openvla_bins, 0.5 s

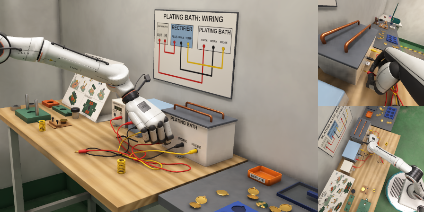R 11 138 1351, 25 85 46, 61 23 -75, 0, tips 22 52 155, 26 78 158, 9 64 88, -14 62 79, -32 60 72. Base. Camera 1323, 2 -96 -26

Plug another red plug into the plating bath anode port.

138 126 135 128 127 128 0 128 129 127 128 127 127 128 128 129 128 128 128 128 128 128 128 128 128
